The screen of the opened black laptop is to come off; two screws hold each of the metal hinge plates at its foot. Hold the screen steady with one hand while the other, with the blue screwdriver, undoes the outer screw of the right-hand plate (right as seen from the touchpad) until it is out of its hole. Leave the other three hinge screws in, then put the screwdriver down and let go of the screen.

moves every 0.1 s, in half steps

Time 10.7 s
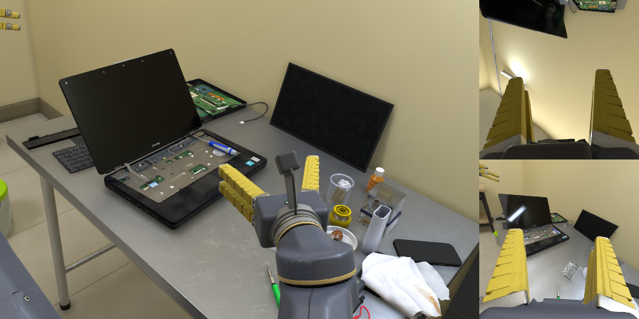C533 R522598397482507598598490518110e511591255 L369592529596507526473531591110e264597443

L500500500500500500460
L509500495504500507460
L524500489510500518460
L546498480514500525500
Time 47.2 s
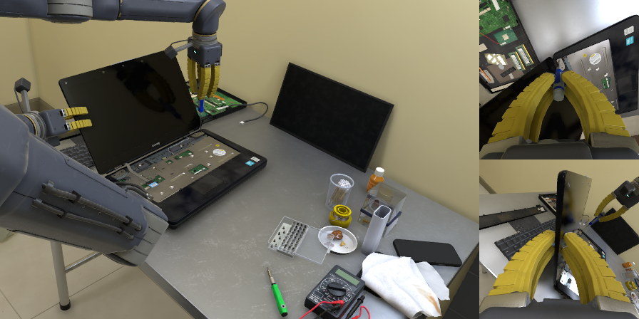C533 R419632486535528589586453481010e469622384 L488631536503600503556501417011e417561483

hold
L500502500501522502500
L498508499503566503500
L498512499503600503500
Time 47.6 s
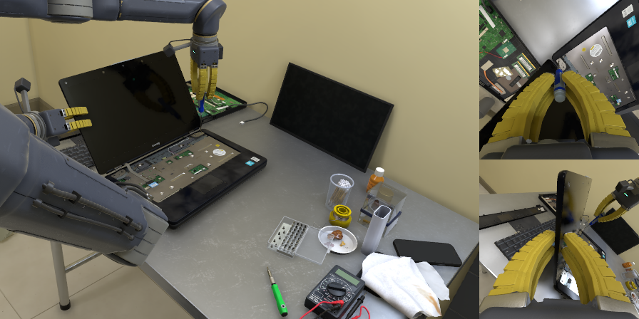C533 R419632486535528589586453481010e469622384 L487632536503600504527503404011e418561483

L496508501503614503500
L502500499503616503500
L500498500503614503500
L500498500503614503500
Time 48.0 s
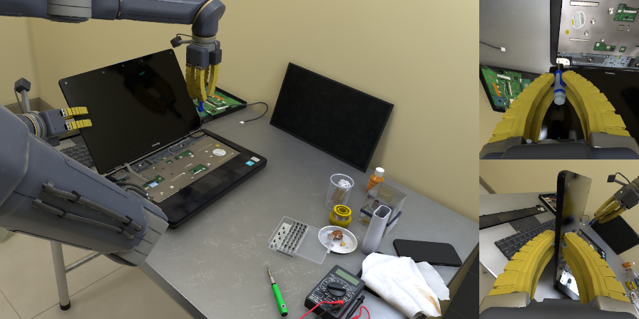C533 R419632486535528589586453481010e469622384 L487633536503600503445504417011e417561483

L498498501503614503500
L498498501503616503500
L500498500503616503500
L500498500503614503500
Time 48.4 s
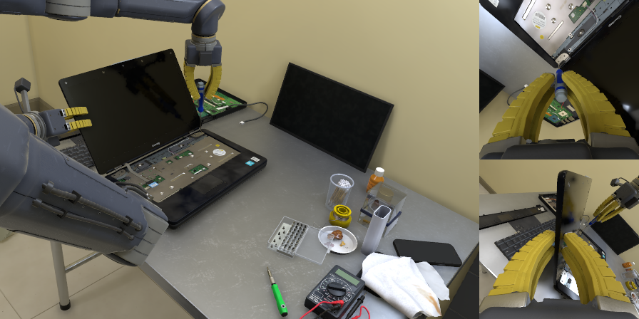C533 R419632486535528589586453481010e469622384 L487632536503600503401503488011e417560484

L500498500503614503500
L500498500505614503500
L500498500505614503500
L498498501504614505500
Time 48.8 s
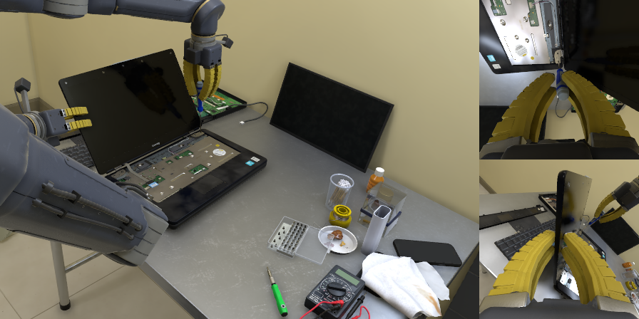C533 R419632486535528589586453481010e469622384 L487632536503600504426500568011e415559485

L501498498501614504500
L501498498503614503500
L498498501503616503500
L500498500503616503500
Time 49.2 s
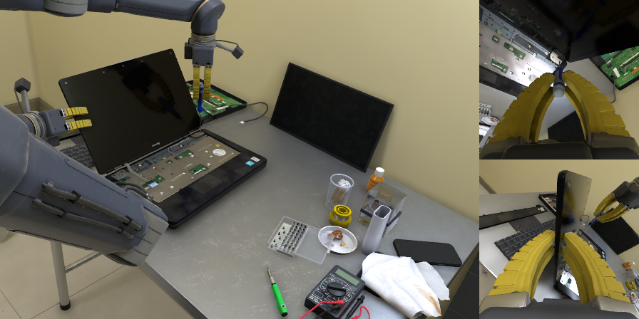C533 R419632486535528589586453481010e469622384 L487631536503600503503497600011e416557485

L500498500503614503500
L500498500503614503500
L501498502503614503500
L500498500503614503500
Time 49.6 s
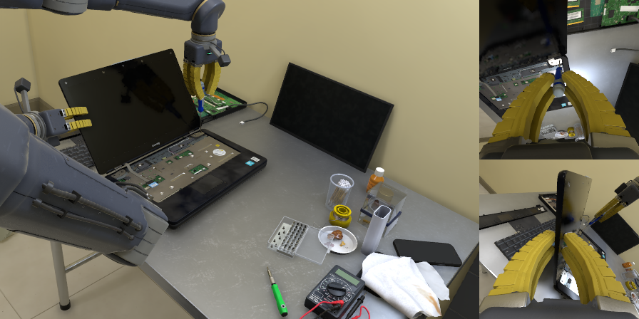C533 R419632486535528589586453481010e469622384 L487631536503600503577496563011e416556485

L500498500504614505500
L500498500503594503500
L501498498502548501500
L498500501500514500500
